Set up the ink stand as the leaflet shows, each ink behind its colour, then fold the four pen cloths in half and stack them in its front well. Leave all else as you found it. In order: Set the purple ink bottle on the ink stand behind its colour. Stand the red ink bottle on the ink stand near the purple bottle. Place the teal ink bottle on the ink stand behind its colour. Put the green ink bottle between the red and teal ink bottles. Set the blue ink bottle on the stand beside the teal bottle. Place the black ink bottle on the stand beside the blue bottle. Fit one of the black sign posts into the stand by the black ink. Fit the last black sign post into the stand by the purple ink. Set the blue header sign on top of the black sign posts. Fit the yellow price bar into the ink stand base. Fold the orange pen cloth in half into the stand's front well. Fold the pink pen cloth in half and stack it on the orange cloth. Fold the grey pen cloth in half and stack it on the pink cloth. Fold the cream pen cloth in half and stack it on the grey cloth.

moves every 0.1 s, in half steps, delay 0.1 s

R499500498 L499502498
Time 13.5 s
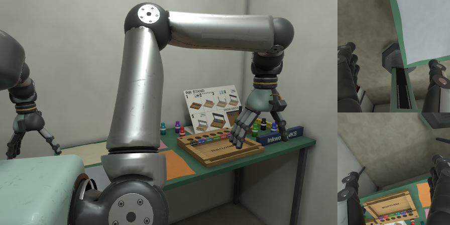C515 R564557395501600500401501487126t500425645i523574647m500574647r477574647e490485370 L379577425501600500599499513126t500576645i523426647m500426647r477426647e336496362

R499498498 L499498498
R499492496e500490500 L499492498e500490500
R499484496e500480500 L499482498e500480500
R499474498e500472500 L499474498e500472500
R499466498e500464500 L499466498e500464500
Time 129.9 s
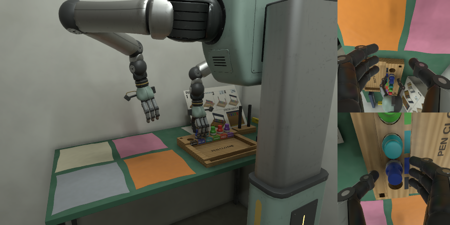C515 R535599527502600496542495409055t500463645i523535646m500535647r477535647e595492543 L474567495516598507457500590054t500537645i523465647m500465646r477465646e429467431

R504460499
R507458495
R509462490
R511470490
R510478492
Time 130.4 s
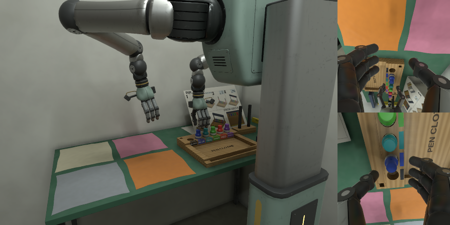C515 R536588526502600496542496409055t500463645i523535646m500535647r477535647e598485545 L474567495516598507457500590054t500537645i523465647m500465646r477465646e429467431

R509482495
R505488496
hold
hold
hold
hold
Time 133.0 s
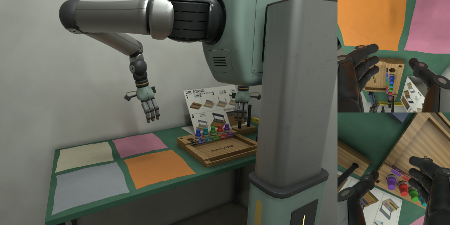C515 R598583536500600500453500412055t500463645i523535646m500535647r477535647e662481536 L474567495516598507457500590054t500537645i523465647m500465646r477465646e429467431

R573504531500528500500
R572502534500528500500
R572504534500530500500
R571504532500530500500
R571504532500530500500
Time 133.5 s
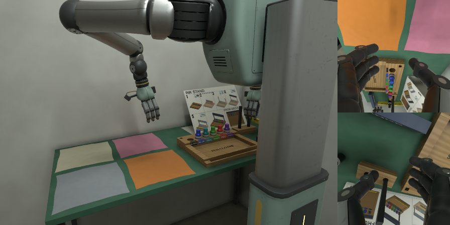C515 R618584546500600500430499428055t500463645i523535646m500535647r477535647e678480524 L474567495516598507457500590054t500537645i523465647m500465646r477465646e429467431

R571504532502528499500
R572504534501528497500
R568502535499528498500
R566506542500524500500
R563510550502516499500
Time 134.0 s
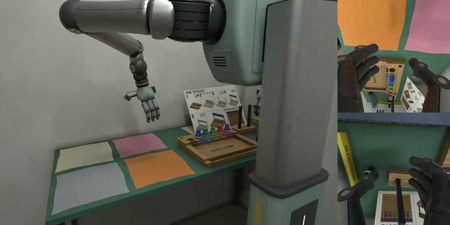C515 R638585556500600499414500449055t500463645i523535646m500535647r477535647e687479515 L474567495516598507457500590054t500537645i523465647m500465646r477465646e429467431

R557512558502510499500
R548514562500506500500
R526524565500504500500e470502536
R505536566e455506552
R491550557e449512552
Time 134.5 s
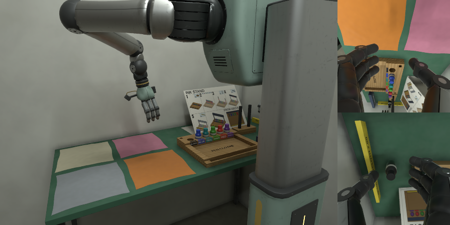C515 R649589573499600499410499457055t500463645i523535646m500535647r477535647e684480518 L474567495516598507457500590054t500537645i523465647m500465646r477465646e429467431

R488560538
R492562520
R497554503502502499500
R501542496
R501528497
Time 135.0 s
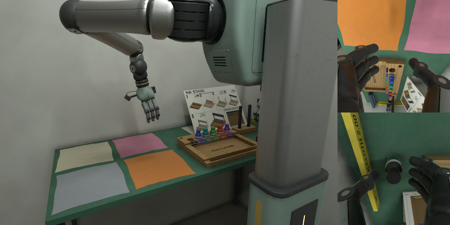C515 R648605580500600500410500457055t500463645i523535646m500535647r477535647e673485528 L474567495516598507457500590054t500537645i523465647m500465646r477465646e429467431

R499516498
hold
hold
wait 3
R499500496
hold
